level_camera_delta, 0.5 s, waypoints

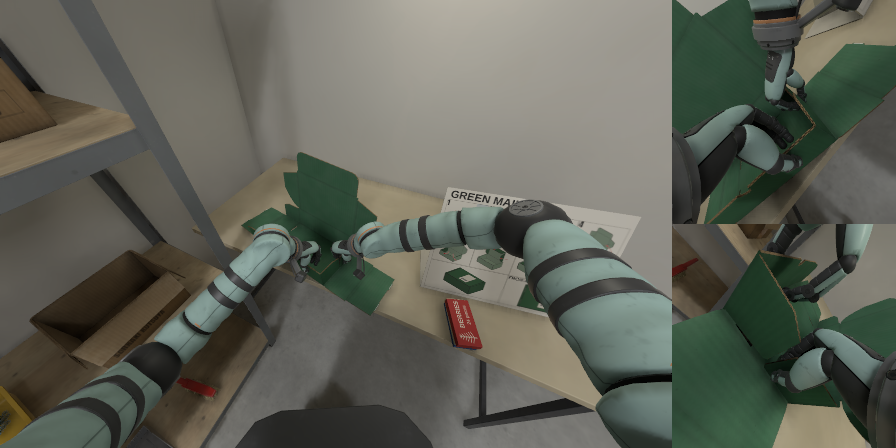R 23 587 422, 9 99 14, -84 0 54, 0, tips 12 33 103, 17 43 105, 4 42 104. L -68 543 375, 0 100 0, -58 0 -81, 20, tips 12 -21 105, 18 -53 106, 4 -53 105. Base. Head -3 39. Camera 613, 0 71 71, 100 -1 0

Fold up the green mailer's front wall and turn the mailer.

R499504500529503480500t508534478i498479488m501488493 L502501502500502499481t503487497i500500500m500500499 B500500500
